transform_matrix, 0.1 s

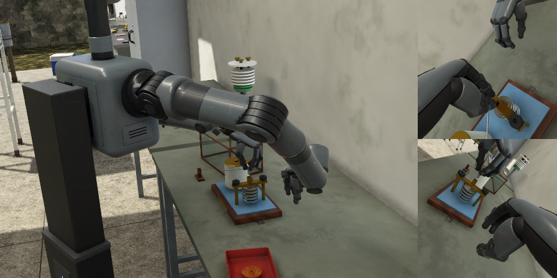R 481 -321 131, 9 14 -99, 52 84 16, 31, tips 17 23 124, 26 71 125, 6 71 124, -13 40 67. L 489 -121 174, 0 0 -100, -66 75 0, 4, tips 17 -34 123, 24 -53 124, 6 -57 125, -13 -49 121. Base. Camera -629 -1216 837, 61 71 -34, 74 -67 -6
right matrix: -0.852 0.516 0.086 0.481 0.523 0.841 0.138 -0.321 -0.001 0.162 -0.987 0.131; gripper: 0.031; thumb: 0.017 0.023 0.124; index: 0.026 0.071 0.125; middle: 0.006 0.071 0.124; ring: -0.013 0.040 0.067
left matrix: -0.749 -0.662 0.000 0.489 -0.662 0.749 0.000 -0.121 0.000 0.000 -1.000 0.174; gripper: 0.004; thumb: 0.017 -0.034 0.123; index: 0.024 -0.053 0.124; middle: 0.006 -0.057 0.125; ring: -0.013 -0.049 0.121
base: 0.000 0.000 0.000

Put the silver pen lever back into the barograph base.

right matrix: -0.852 0.516 0.086 0.481 0.523 0.841 0.137 -0.320 -0.001 0.162 -0.987 0.131; thumb: 0.016 0.023 0.124; index: 0.026 0.070 0.125; ring: -0.013 0.040 0.066
left matrix: -0.783 -0.622 0.017 0.489 -0.622 0.783 -0.009 -0.121 -0.008 -0.018 -1.000 0.171; gripper: 0.000; thumb: 0.018 -0.041 0.122; index: 0.024 -0.051 0.124; middle: 0.006 -0.051 0.122
